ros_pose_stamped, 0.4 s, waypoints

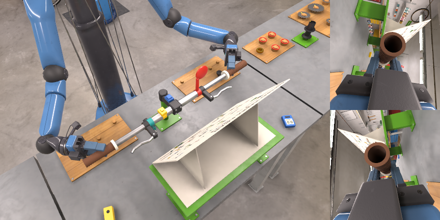R 666 -326 171, 71 71 0, 0 0 -100, 31. L 667 327 169, 70 -71 0, -1 0 100, 31. Base. Camera 1191 -371 973, -52 33 -79, 60 80 -6
right_pose: {position: {x: 0.6664, y: -0.3261, z: 0.1707}, orientation: {x: -0.654, y: 0.272, z: -0.271, w: 0.652}}
right_gripper: {position: 0.0308}
left_pose: {position: {x: 0.6673, y: 0.3273, z: 0.1694}, orientation: {x: 0.653, y: 0.268, z: 0.271, w: 0.655}}
left_gripper: {position: 0.0308}
base: {forward: 0.0000, left: 0.0000, turn_left: 0.000}

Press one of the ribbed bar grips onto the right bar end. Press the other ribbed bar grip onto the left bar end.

right_pose: {position: {x: 0.6656, y: -0.3207, z: 0.1700}, orientation: {x: -0.654, y: 0.272, z: -0.271, w: 0.652}}
right_gripper: {position: 0.0004}
left_pose: {position: {x: 0.6667, y: 0.3238, z: 0.1699}, orientation: {x: 0.654, y: 0.268, z: 0.271, w: 0.653}}
left_gripper: {position: 0.0000}
base: {forward: 0.0000, left: 0.0002, turn_left: 0.000}
